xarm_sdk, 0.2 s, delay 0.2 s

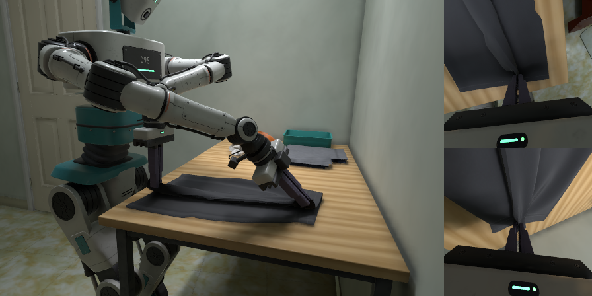R 683 -76 819, 57 38 -73, 5 87 50, 4. L 266 -135 827, 0 -2 -100, -6 -100 2, 4. Base. Camera 740 -836 1120, -35 91 -22, 93 36 2
right.set_servo_cartesian([683.4, -76.1, 819.4, 145.5, 28.3, 158.5])
right.set_gripper_position(28)
left.set_servo_cartesian([266.1, -135.3, 826.9, 178.9, 0.1, -3.6])
left.set_gripper_position(25)
base.move(0.0, 0.0, 0.0)

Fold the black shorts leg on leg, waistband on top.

right.set_servo_cartesian([683.0, -78.5, 812.0, 145.4, 28.3, 158.5])
right.set_gripper_position(11)
left.set_servo_cartesian([265.6, -142.5, 808.4, 178.1, 0.1, -3.6])
left.set_gripper_position(0)
